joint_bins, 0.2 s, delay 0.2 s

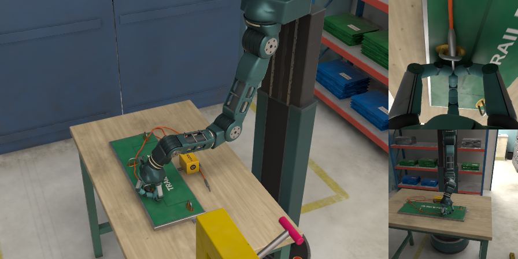R joints 6 18 85 -23 -71 -143, 536 -85 838, 0 0 -100, -76 66 0, 3, tips 0 -11 136, 10 6 136, -7 4 136. Torso joints 720. Base. Camera 1452 1102 2148, -57 -60 -56, -73 69 0

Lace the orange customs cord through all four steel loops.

126 129 128 127 127 130 0 128 126 129 131 129 130 126 129 130 128 128 128 128
